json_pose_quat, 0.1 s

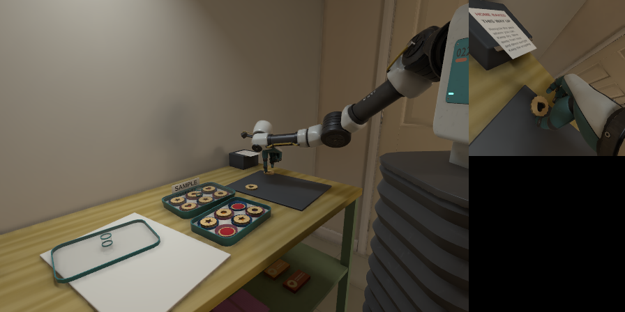R 331 -715 38, -1 0 -100, -49 -87 0, 39, tips 15 10 124, 15 84 125, 6 44 74, -9 40 66, -21 39 59. Base. Camera 453 455 411, 4 -97 -26, -100 -3 -3
{"arm": {"position": [0.331, -0.715, 0.038], "rotation": [0.002, 0.967, -0.255, -0.002], "gripper": 0.039, "thumb": [0.015, 0.010, 0.124], "index": [0.015, 0.084, 0.125], "middle": [0.006, 0.044, 0.074], "ring": [-0.009, 0.040, 0.066], "little": [-0.021, 0.039, 0.059]}, "base": [0.000, 0.000, 0.000]}

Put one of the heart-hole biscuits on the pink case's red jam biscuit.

{"arm": {"position": [0.332, -0.715, 0.026], "gripper": 0.040, "thumb": [0.015, 0.009, 0.124]}}
